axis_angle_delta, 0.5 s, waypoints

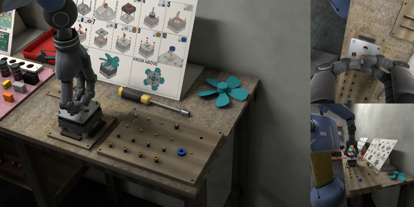R 619 2 71, -1 -1 -100, 35 94 -1, 3, tips 0 -15 159, 15 15 160, -15 6 159. Camera 787 -917 766, 2 79 -62, 99 -9 -7

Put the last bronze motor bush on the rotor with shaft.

position: 0.0 0.0 -0.4; gripper: 0.0; thumb: 0.0 0.2 -0.2; index: 0.0 -0.5 -0.2; middle: 0.0 0.0 0.0
